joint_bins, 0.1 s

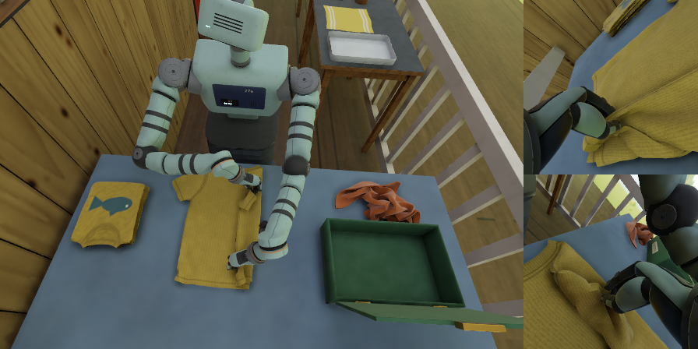R joints 69 30 -56 111 92 -81 17, 400 67 832, 0 0 -100, -1 100 0, 0, tips 14 37 102, 18 48 105, 3 46 103. L joints 75 11 -6 43 78 -96 -25, 672 45 820, 0 0 -100, -32 95 0, 1, tips 14 -35 103, 18 -48 105, 3 -48 105. Torso joints 170. Base. Camera 875 85 1697, -53 2 -85, -5 100 5

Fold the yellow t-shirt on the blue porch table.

129 128 128 128 129 128 129 0 128 128 128 128 128 128 128 128 128 128 128 128 129 128 127 129 2 128 128 128 128 128 128 128 128 128 128 128 128 128
